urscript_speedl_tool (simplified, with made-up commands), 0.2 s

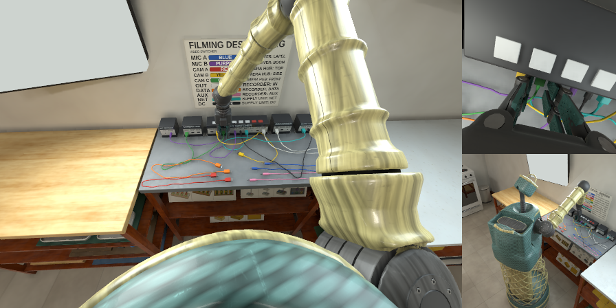R -40 655 723, -1 100 2, 100 0 5, 27. Base. Head -24 49. Camera 702, 0 75 66, 100 0 0

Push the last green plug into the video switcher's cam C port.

speedl(in_tool([0.000, 0.000, 0.000, 0.00, 0.00, 0.00]), a=5)
rq_move(183)
set_base([0.000, 0.000, 0.00])
set_head([0.00, 0.00])
